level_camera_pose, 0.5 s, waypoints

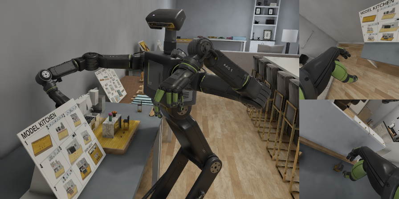R -415 506 1389, -1 100 -1, 94 0 -34, 43, tips 15 18 124, 24 75 125, 6 76 125, -10 40 66, -22 39 60. L 73 291 884, 1 100 0, 81 -1 59, 71, tips 15 -3 125, 24 -90 125, 6 -90 126, -10 -40 66, -22 -39 60. Base. Camera 598, 1 28 96, 100 -4 0
R396626597499600499594500466043t500500500i500500500m500500500r500500500l500500500 L518573471501600500581499559071t500500500i500500500m500500500r500500500l500500500 B500500500

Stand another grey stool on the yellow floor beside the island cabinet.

R396632597499600499594500466042i500499500 L518573471501600500581499559072m500499500r500500499l501500500
